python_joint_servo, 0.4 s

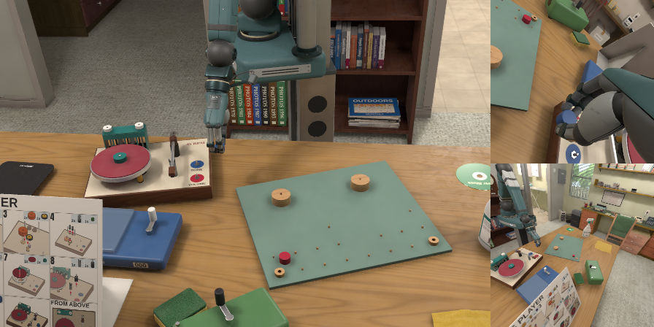R joints -68 25 131 -13 0, 219 440 121, 0 0 -100, 37 93 0, 18, tips 16 31 125, 24 64 125, 7 65 125. Torso joints 624. Base. Camera 214 1697 924, -4 -82 -57, -99 9 -6
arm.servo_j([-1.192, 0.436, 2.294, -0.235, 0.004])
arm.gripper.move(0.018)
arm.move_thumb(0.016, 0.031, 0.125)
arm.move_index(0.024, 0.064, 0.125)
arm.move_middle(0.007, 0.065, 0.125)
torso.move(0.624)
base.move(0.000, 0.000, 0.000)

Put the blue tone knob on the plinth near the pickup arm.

arm.servo_j([-1.043, 0.506, 2.288, -0.300, -0.001])
arm.gripper.move(0.003)
arm.move_thumb(0.017, 0.041, 0.122)
arm.move_index(0.024, 0.059, 0.124)
arm.move_middle(0.007, 0.061, 0.123)
